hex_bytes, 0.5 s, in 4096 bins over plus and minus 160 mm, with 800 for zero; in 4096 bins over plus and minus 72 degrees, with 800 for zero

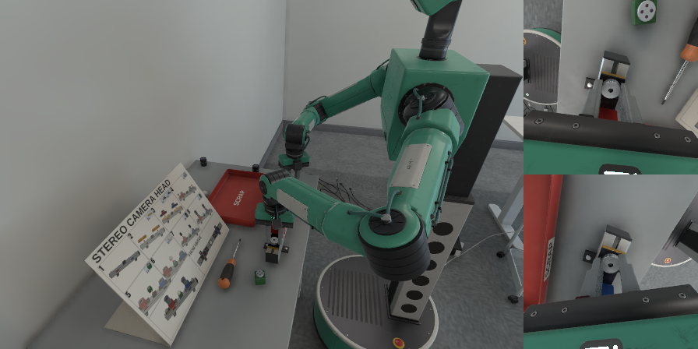R 120 665 993, 0 100 0, 96 0 29, 23. L 35 665 670, 0 100 0, -99 0 17, 24. Base. Camera 744, 0 54 84, 100 1 0

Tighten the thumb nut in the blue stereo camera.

8008028037F9804824B3C8068008018047F1E65FFF800800800
